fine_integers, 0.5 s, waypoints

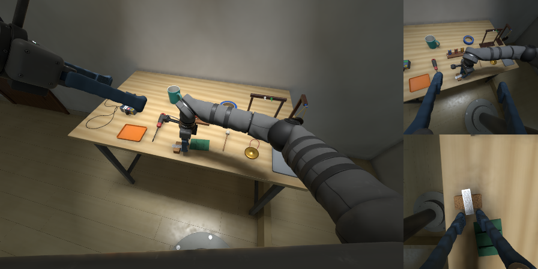R 537 67 30, 1 14 -99, 99 -13 -1, 25. L 392 168 444, 49 -47 -73, -66 -75 4, 124. Camera 97 -2 642, 64 -2 -77, -3 -100 0
53723,6687,2967,-22819,-20095,-1520,2461,39171,16820,44449,25099,-9312,9648,12400

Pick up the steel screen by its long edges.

53717,6946,1999,-22865,-20139,-1621,0,39170,16818,44455,25093,-9314,9649,12400
